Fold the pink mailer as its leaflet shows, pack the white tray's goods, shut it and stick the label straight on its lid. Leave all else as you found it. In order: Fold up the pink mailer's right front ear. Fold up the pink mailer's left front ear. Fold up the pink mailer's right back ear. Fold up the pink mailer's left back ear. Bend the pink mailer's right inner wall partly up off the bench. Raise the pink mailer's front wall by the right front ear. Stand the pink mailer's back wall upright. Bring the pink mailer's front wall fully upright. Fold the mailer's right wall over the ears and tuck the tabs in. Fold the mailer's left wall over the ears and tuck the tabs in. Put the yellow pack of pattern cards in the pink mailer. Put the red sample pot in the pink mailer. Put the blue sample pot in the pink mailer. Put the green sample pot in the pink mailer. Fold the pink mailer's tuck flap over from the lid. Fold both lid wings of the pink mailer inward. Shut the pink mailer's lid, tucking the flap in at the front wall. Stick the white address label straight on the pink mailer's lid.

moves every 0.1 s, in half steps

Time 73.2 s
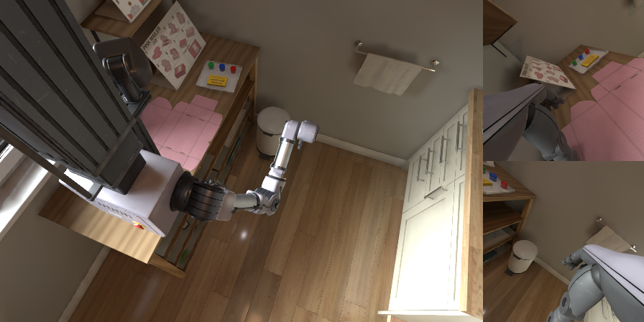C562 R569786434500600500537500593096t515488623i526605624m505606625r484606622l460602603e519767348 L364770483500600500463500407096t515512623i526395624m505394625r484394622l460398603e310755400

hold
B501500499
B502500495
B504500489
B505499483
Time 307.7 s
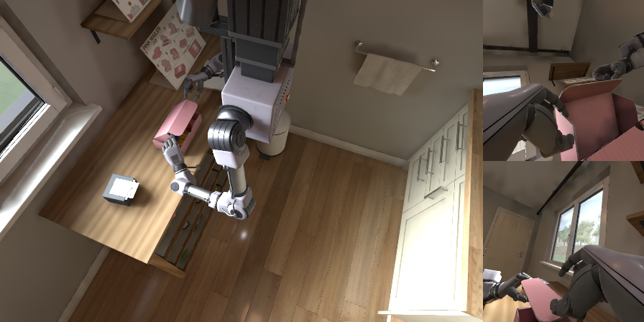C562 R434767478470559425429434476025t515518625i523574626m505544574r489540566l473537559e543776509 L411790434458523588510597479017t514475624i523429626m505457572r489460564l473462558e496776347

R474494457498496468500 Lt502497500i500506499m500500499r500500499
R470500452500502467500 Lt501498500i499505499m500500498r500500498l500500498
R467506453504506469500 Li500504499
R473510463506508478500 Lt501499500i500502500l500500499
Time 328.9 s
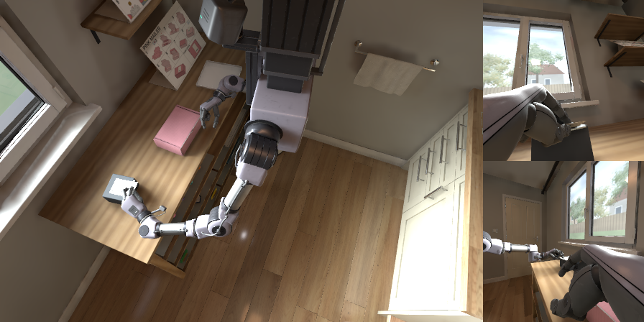C562 R457783450495567426417456466025t515518624i523574626m505544574r489540566l473538559e556779480 L371800374462544581562578486000t515458623i521448625m505443624r488459557l473461553e477767327

L508468497t502492498i499507497m500501500r500499499l500499498
L510460498t501495498m500499500r500499499
L512450497l500499499
L518442495t501494498m500501499
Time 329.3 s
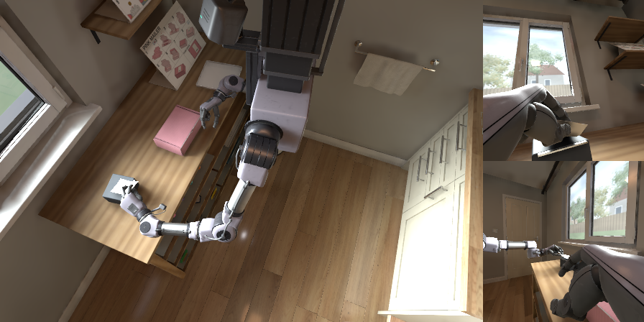C562 R457783450495567426417457466025t515518624i523574626m505544574r489540566l473538559e556779480 L374791373462545581562577486000t515458623i521448625m505442624r488457555l472460551e482766322

L522440491i500506498
L527442486
L530450483
L529458485
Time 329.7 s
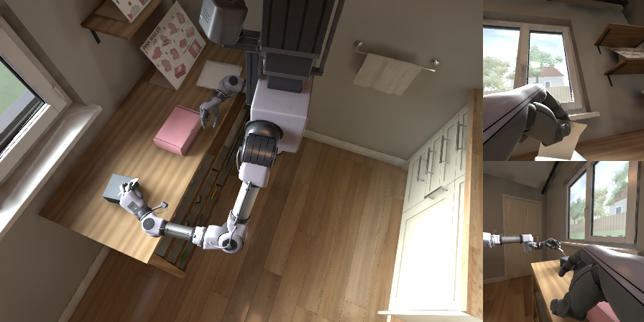C562 R457783450495567426417456466025t515518624i523574626m505544574r489540566l473538559e556779480 L379779370462545581562577486000t515458623i521448625m505442624r488457555l472460550e488761311

L523470489
L514484494
L508492497
L503498499
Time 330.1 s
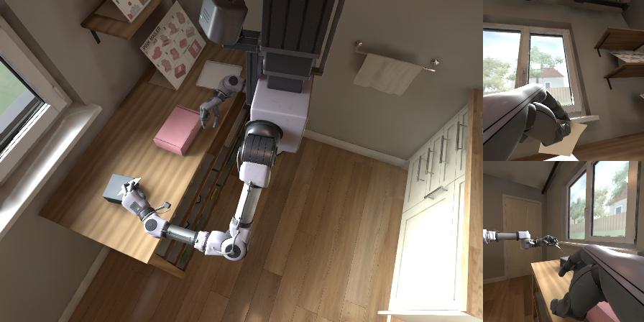C562 R457783450495567426417457466025t515518624i523574626m505544574r489540566l473538559e556779480 L383774369462545581562577486000t515458623i521448625m505442624r488457555l472460550e491757305

hold
hold
hold
B495495506
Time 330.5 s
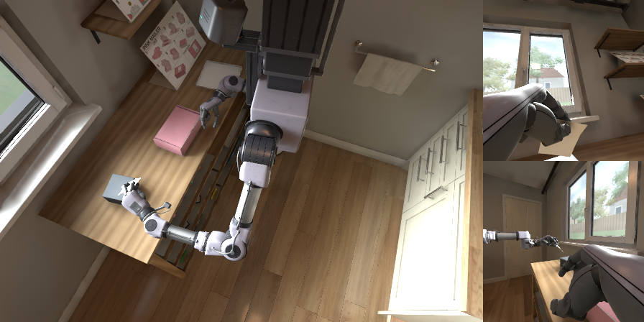C562 R457783450495567426417457466025t515518624i523574626m505544574r489540566l473538559e556779480 L383774369462545581562577486000t515458623i521448625m505442624r488457555l472460550e491757305

B486487516
L504502502500500500500t502495499i499507497m500501500 B476477527
L505504503 B469469536
B462462544
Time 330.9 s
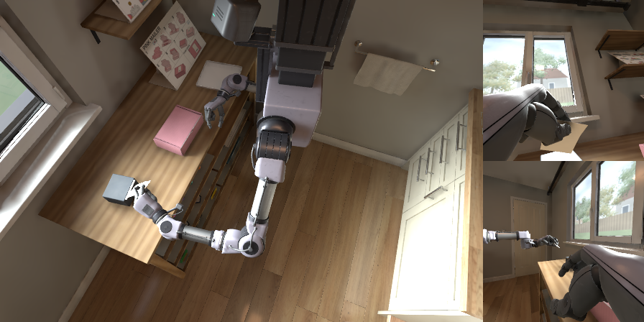C562 R465783450501567426419457460025t515518624i523574626m505544574r489540566l473538559e562779488 L397774364456545578562578490000t515458624i521448625m505442624r488457555l472460550e510757309

B458457550
B457456551
B458457550
B460459548
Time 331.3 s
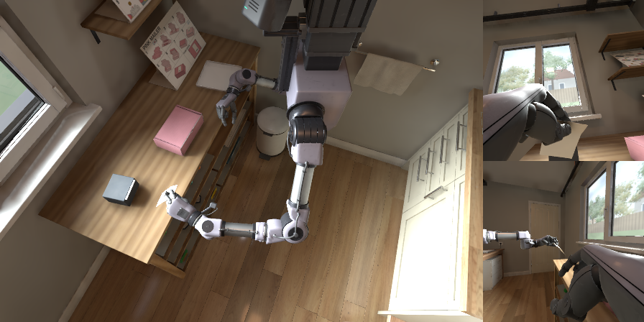C562 R482783455512567427426456448025t515518624i523574626m505544574r489540566l473538559e572779507 L429774359445545570563578500000t515458624i521448625m505442624r488457555l472460550e548757321

B465464542
B471472533
B480481523
B490490513
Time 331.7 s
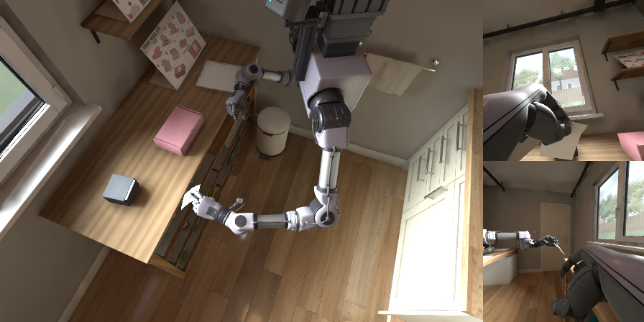C562 R494783460520567428432457441025t515518624i523574626m505544574r489540566l473538559e578779521 L451775359438545564563577507000t515458624i521448625m505442624r488457555l472460550e573757334

hold
hold
hold
hold
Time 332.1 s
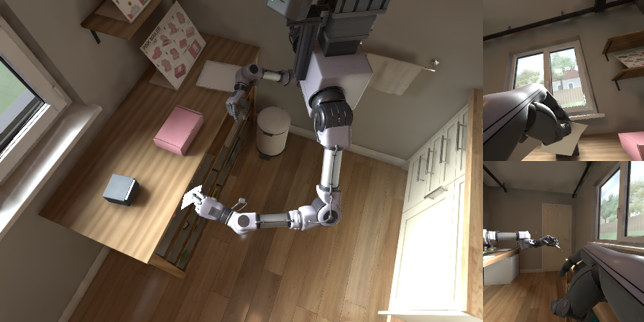C562 R494783459520567428433456440025t515518624i523574626m505544574r489540566l473538559e578779522 L452774358437545564563578507000t515458624i521448625m505442624r488457555l472460550e575757334

hold
hold
R485500504501500503500t500502500i500498500 L496500513500502500500
R469500509502500505500t500505500i499495500 L492502531501506503500
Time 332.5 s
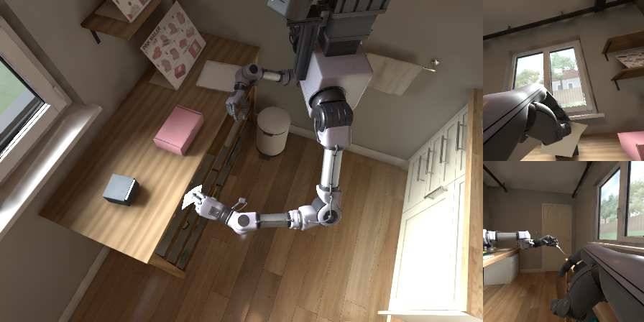C562 R493784460520567429433456440025t515519624i523574626m505544574r489540566l473538559e577780522 L452774360438545564563577507000t515458624i521448625m505442624r488457555l472460550e574758335

R443498517505500509500t500509500i499492500 L481502558500510504500
R424498524505502513500t500511500i499490500 L476504577500512504500
R409496527506502516500t501503499i500496499 L473506589499514506500
R409498527506502516500t501513496i499485495m500500498r500500498l500500498 L472508591500516504500
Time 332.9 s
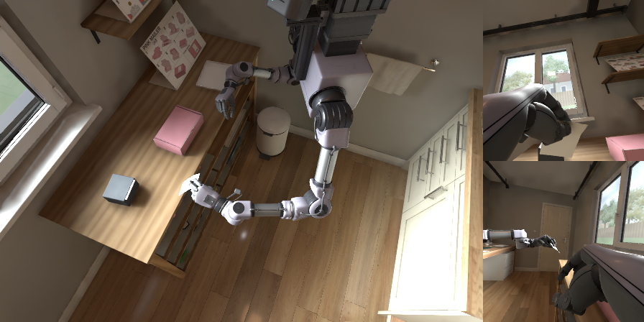C562 R480783464515570430436453439011t515528624i522565626m505544574r489540566l473538559e563780527 L448775373441542569560580503000t515458624i521448625m505442624r488457555l472460550e568767347

R408498525506502516500t500501500i500498500m500500501r500499500l500499500 L472508591500516504500
R408498525506502516500i500499501m500500501r500500501 L472508591499516502500t502493498i499508497
R407500526507502517500t499498502m500500501l500500501 L474508592497516501500t502491496i499509496m500502499
R407500526507502517500t501507498i500493497m500500499r500500499l500501500 L472508591497518501500t502490496i499510496
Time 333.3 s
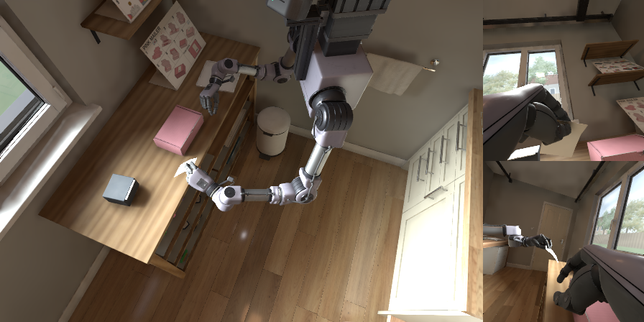C562 R460783469506574433441448438006t515531624i522560625m505544574r489540566l473537559e546778529 L442777393449541575558581495000t515458624i521448625m505442624r488457555l472460550e558775364

R409498527507502517500t502521493i498480492m500500497r500500497l500500498 L471510593498518499500t502492497i499509496
R407498528506502516500t500501500i500501501m500500501r500499500l500500501 L471510593498516499500t502491497
R409500527506502516500t500504499i500499500m500500499r500500499l500500499 L473508589498516499500t502490497i499509496
R410500526507502517500t500492503i501509503m500500501r500500502l500500501 L472508591499516497500i499510496
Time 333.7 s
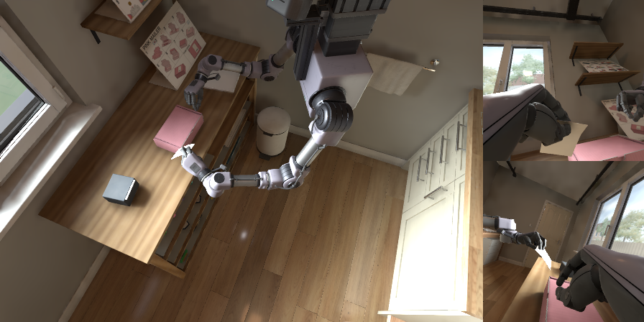C562 R436783476495578437448444435000t515539622i521554624m505543574r489540565l473537559e529773528 L436779416460542582557581486000t515458623i521449625m505442624r488457555l472460550e547777381

R408498525507502517500 L469506592499516497500
R413498525506502514500m500500501 L470506590499516497500
R425498522506502512500 L468504589502514496500
R441500516506502512500 L466502588503512495500
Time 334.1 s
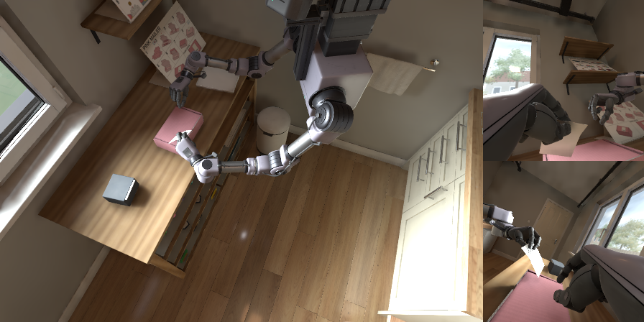C562 R417783482486579441454442433004t515533624i522560625m505544574r489540566l473537559e513765526 L429781437471542586557580480000t515458624i521448625m505442624r488457555l472460550e535773395

R464500509 L464500589503510495500
R485500504 L463498586504508495500
L462496584507506495500
L463496578508502493500
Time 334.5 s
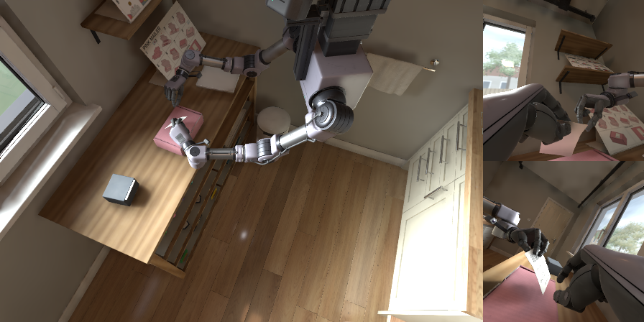C562 R412783483483580442455441432004t515532625i522560625m505544574r489540566l473537559e509762525 L421780456479539589558579479000t515458624i521448625m505442624r488457555l472460550e522764405

L471502561508500493500
L485516540507498495500
L505528513
L517534497t502495498i499508497m500500501
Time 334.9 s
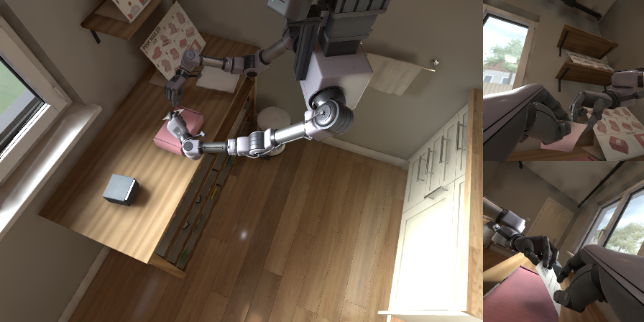C562 R412783483483580442455441432004t515532625i522560625m505544574r489540566l473537559e509762525 L418783466480536591561577484000t515458624i521448625m505442624r488457555l472460550e516758407

L520528492
L514518494
L506508496t502494498m500501499
hold
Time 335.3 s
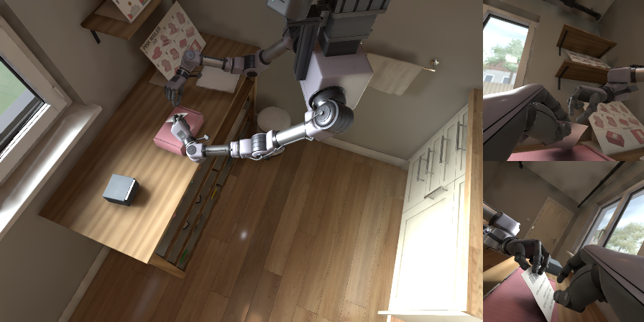C562 R412783483483580442455441432004t515532625i522560625m505544574r489540566l473537559e509762525 L421787465479536591562577484000t515459624i521449625m505442625r488457555l472460550e518760407

hold
L500500500
hold
L500500500503498499500
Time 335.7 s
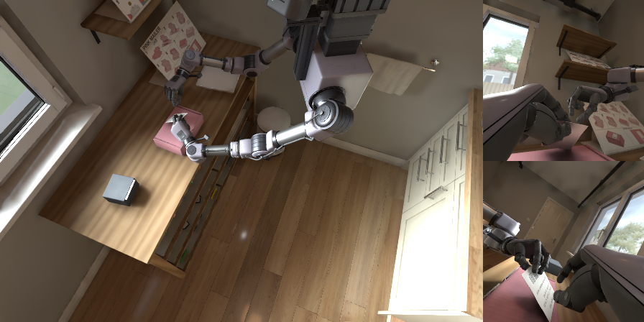C562 R412783483483580442455441433004t515532625i522560625m505544574r489540566l473537559e509763525 L421787464479536591562577484000t515459624i521449625m505442624r488457555l472460550e518760407

L500498500505496498500
L501496498506494496500
L501494498509492495500
L500498500512490494500
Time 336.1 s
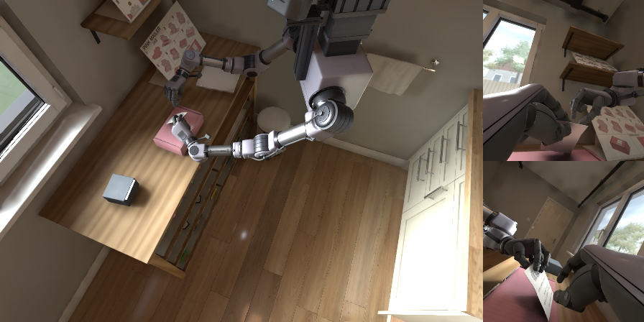C562 R412783483483580442455441432004t515532625i522560625m505544574r489540566l473537559e509762525 L421786464476532592564576490000t515459624i521449625m505442624r488457555l472460550e521763408

L498502499512488493500
L498504499512490493500
L500506500512490494500
L500508500508492497500
